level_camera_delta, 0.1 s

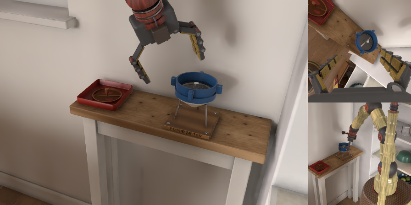R 57 326 731, 35 87 36, 88 -43 20, 132. Camera 538, 1 50 86, 100 -3 0

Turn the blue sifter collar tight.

R488495488506500494500
